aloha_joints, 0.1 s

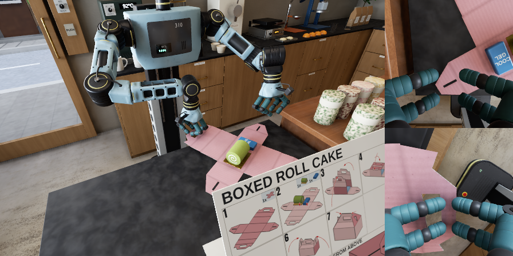R joints 61 26 -85 105 -117 89 49, 388 -38 1, 0 0 -100, -88 -48 0, 6, tips 19 -11 108, 19 11 108, -19 11 108, -19 -11 108. L joints 42 36 -35 98 -134 103 -57, 536 234 93, 20 0 -98, -1 -100 0, 23, tips 19 19 110, 19 -20 109, -19 -20 109, -19 20 109. Torso joints 726. Base. Camera 1009 -309 522, -74 32 -59, 43 90 -4
[0.735, 0.628, -0.607, 1.717, -2.332, 1.797, -0.992, 0.20, 0.019, 0.019, 0.110, 0.019, -0.020, 0.109, -0.019, -0.020, 0.109, -0.019, 0.020, 0.109, 1.062, 0.454, -1.480, 1.831, -2.048, 1.549, 0.856, 0.06, 0.019, -0.011, 0.108, 0.019, 0.011, 0.108, -0.019, 0.011, 0.108, -0.019, -0.011, 0.108, 0.726, 0.000, 0.000, 0.000]

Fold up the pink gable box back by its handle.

[0.736, 0.627, -0.607, 1.717, -2.333, 1.797, -0.991, 0.20, 0.019, 0.019, 0.110, 0.019, -0.020, 0.109, -0.019, -0.020, 0.109, -0.019, 0.020, 0.110, 1.092, 0.645, -1.478, 1.862, -1.992, 1.486, 0.498, 0.00, 0.019, -0.005, 0.104, 0.019, 0.002, 0.101, -0.019, 0.002, 0.101, -0.019, -0.001, 0.101, 0.726, 0.000, 0.000, 0.000]
